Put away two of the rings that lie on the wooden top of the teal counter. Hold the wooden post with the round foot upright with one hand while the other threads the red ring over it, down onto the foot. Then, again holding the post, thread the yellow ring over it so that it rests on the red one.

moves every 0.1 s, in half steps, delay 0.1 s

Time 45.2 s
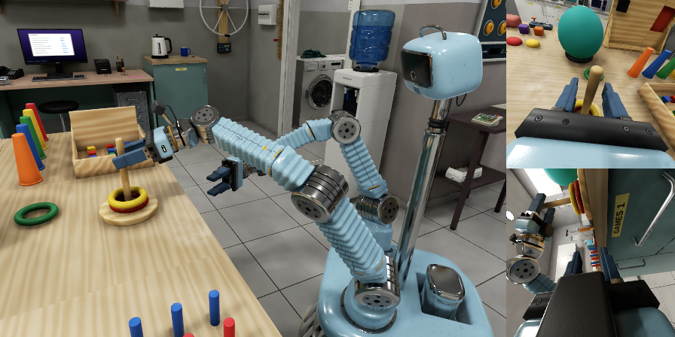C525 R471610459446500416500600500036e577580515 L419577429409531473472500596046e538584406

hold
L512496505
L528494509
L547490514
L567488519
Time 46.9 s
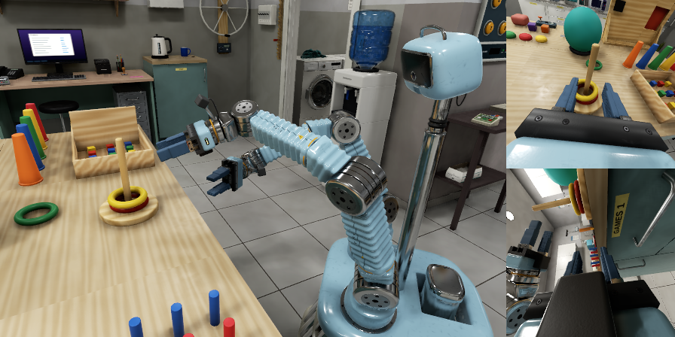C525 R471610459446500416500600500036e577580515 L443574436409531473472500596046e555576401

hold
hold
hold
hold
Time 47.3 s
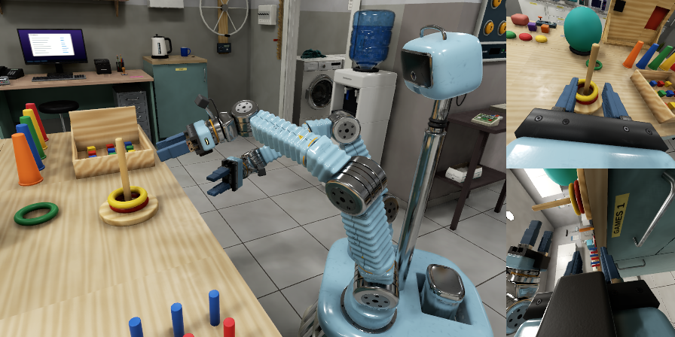C525 R471610459446500416500600500036e577580515 L443574436409531473472500596046e555576401

done
